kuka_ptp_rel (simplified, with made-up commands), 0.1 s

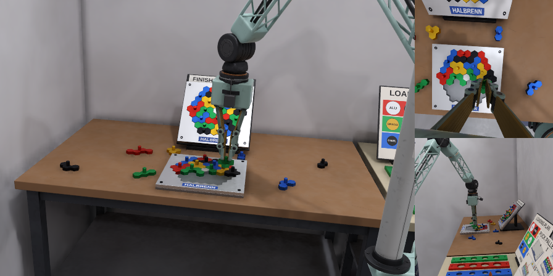R joints -51 35 107 0 36 56, 500 575 92, 2 2 -100, -9 -100 -2, 11. Torso joints 94. Base. Camera -824 518 609, 94 9 -34, 11 -99 5

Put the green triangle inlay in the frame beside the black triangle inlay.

PTP_REL {A1 -0.12, A2 -0.02, A3 0.44, A4 -0.05, A5 -0.18, A6 0.36}
GRIP(0.2)
